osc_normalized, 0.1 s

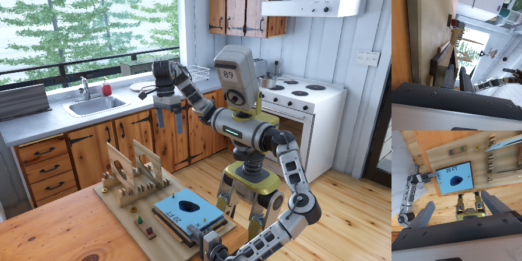R 427 -12 392, 3 14 -99, 0 -99 -14, 110. L 483 162 62, 1 -100 0, 0 0 100, 14. Base. Camera 927 770 802, -56 -71 -42, -77 63 -3

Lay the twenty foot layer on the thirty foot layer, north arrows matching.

[0.000, 0.000, 0.000, 0.000, 0.000, 0.000, -1.00, 0.002, 0.036, -0.001, 0.000, 0.000, 0.000, 0.75, 0.000, 0.000, 0.000]
